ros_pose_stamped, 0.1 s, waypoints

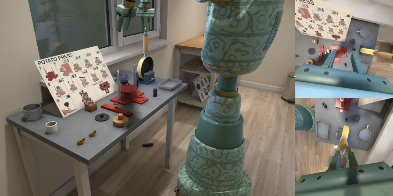R 550 -31 1113, 0 0 -100, 90 43 0, 23. L 535 221 1146, 34 -1 -94, -5 -100 0, 46. Base. Camera -235 1191 1312, 48 -77 -42, -84 -54 1
right_pose: {position: {x: 0.5504, y: -0.0308, z: 1.1131}, orientation: {x: 0.533, y: 0.846, z: 0.001, w: 0.000}}
right_gripper: {position: 0.0230}
left_pose: {position: {x: 0.5353, y: 0.2209, z: 1.1457}, orientation: {x: 0.985, y: -0.023, z: 0.171, w: 0.003}}
left_gripper: {position: 0.0458}
base: {forward: 0.0000, left: 0.0000, turn_left: 0.000}

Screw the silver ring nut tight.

right_pose: {position: {x: 0.5496, y: -0.0297, z: 1.1141}, orientation: {x: 0.394, y: 0.919, z: 0.001, w: 0.000}}
right_gripper: {position: 0.0403}
left_pose: {position: {x: 0.5351, y: 0.2219, z: 1.1453}, orientation: {x: 0.985, y: -0.024, z: 0.170, w: 0.003}}
left_gripper: {position: 0.0448}
base: {forward: 0.0001, left: 0.0002, turn_left: 0.000}
